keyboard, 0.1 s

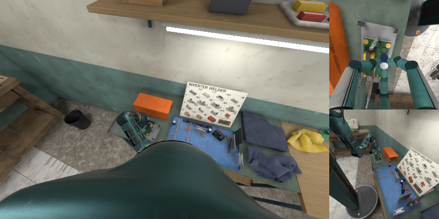R -149 718 308, 0 100 0, -67 0 -74, 18, tips 0 -17 151, 14 8 151, -15 9 151. Base. Camera 843, 0 84 54, 100 0 0

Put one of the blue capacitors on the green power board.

> f12 z5
